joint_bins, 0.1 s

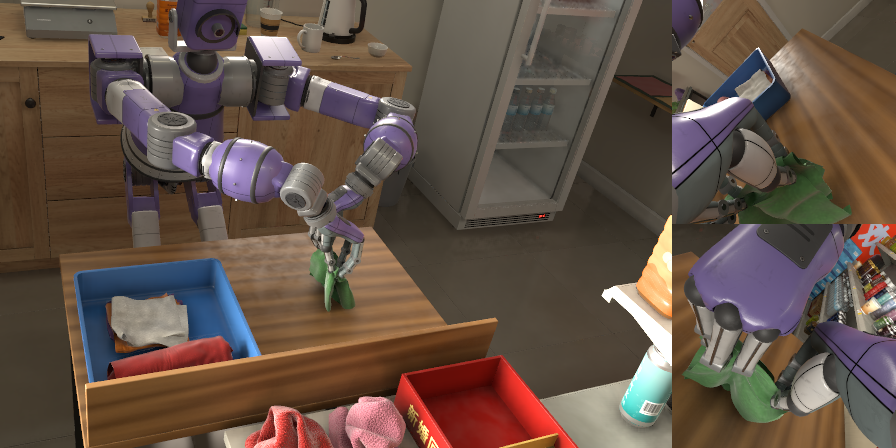R joints 122 -7 -90 42 113 -59 -48, 600 180 107, 9 0 -100, 1 100 0, 0, tips 15 36 125, 19 51 126, 4 50 126, -13 47 122. L joints 112 59 -77 99 112 -68 -58, 514 183 108, 12 0 -99, 1 100 0, 0, tips 14 -37 125, 19 -51 126, 5 -50 126, -13 -49 122. Torso joints 340. Base. Camera 1634 -404 927, -75 41 -52, 39 91 16

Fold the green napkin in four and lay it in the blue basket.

126 134 128 136 127 131 129 0 128 128 128 128 128 128 128 128 128 128 128 128 128 125 127 130 124 129 132 0 128 128 128 128 128 128 128 128 128 128 128 128 128 128 128 128
